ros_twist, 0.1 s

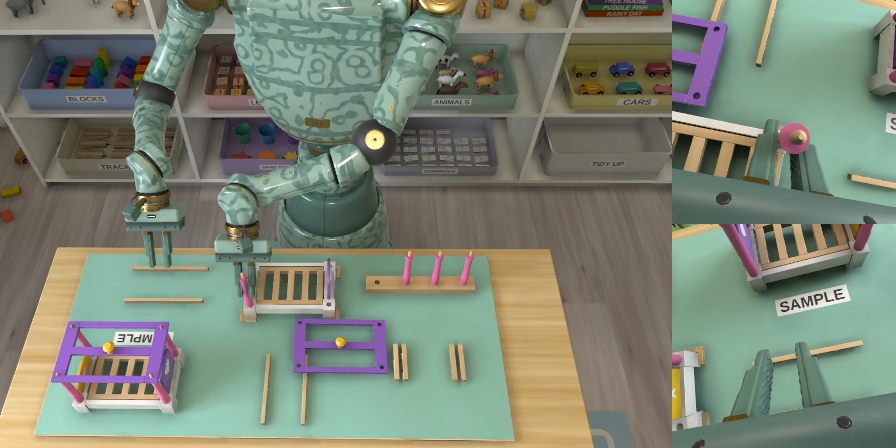R 508 -279 151, 57 9 -82, 14 -99 -1, 23. L 527 -93 108, 56 8 -83, 14 -99 0, 13. Base. Camera 1188 223 1273, -59 -11 -80, -15 99 -2

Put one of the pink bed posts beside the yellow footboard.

right_twist: {linear: {x: 0.000, y: 0.000, z: 0.000}, angular: {x: 0.00, y: 0.00, z: 0.00}}
right_gripper: {position: 0.023}
left_twist: {linear: {x: 0.004, y: 0.001, z: -0.025}, angular: {x: 0.00, y: 0.00, z: 0.00}}
left_gripper: {position: 0.000}
cmd_vel: {linear: {x: 0.000, y: 0.000}, angular: {z: 0.00}}
